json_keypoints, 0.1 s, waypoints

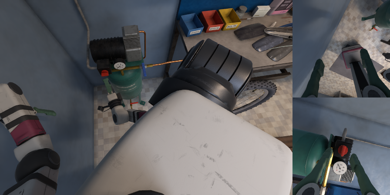R 488 -234 798, 87 -49 -3, 2 -3 100, 49. L 535 94 888, -6 3 -100, 0 -100 -3, 100. Camera 110 -81 1436, 22 -31 -92, -81 -59 0
{"right": {"points": [383.7, -175.0, 801.6, 487.8, -232.5, 763.1, 489.0, -234.7, 832.5]}, "left": {"points": [542.5, 89.9, 1007.5, 535.2, 33.8, 885.9, 534.9, 153.7, 889.7]}}

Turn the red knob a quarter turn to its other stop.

{"right": {"points": [361.2, -158.4, 778.5, 465.3, -216.1, 740.6, 466.6, -217.6, 810.0]}, "left": {"points": [543.4, 89.1, 1007.1, 535.6, 33.3, 885.4, 535.8, 153.2, 889.5]}}
